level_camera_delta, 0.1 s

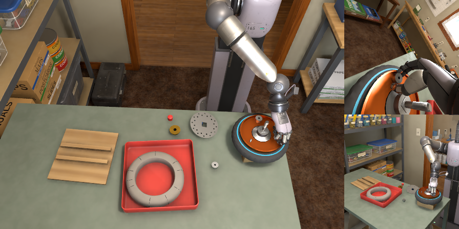R 377 863 522, -1 100 1, 26 1 -97, 28, tips 12 19 104, 20 59 105, 5 59 105, -8 34 54. Base. Camera 984, 0 81 58, 100 0 0

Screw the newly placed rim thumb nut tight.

R500499498499446499499t500500500i500500500m500500500r500500500 B500500500
